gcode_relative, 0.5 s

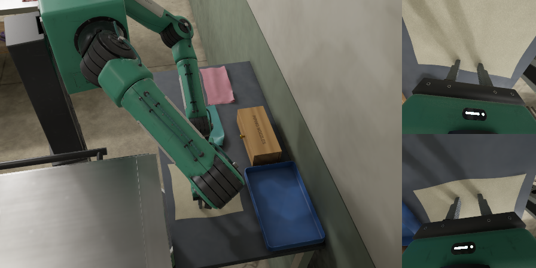R 307 -373 873, 0 0 -100, -99 17 0, 42. L 342 -189 873, 0 1 -100, -98 19 0, 42. Base. Camera 25 -1081 2126, 23 62 -75, 94 -35 0

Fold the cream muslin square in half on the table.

T1 G91 G1 X-0.2 Y-0.4 Z0.0 A0.0 B0.0 C0.0 S31.8
T2 G91 G1 X-0.2 Y-0.2 Z0.9 A0.0 B0.1 C0.0 S31.9
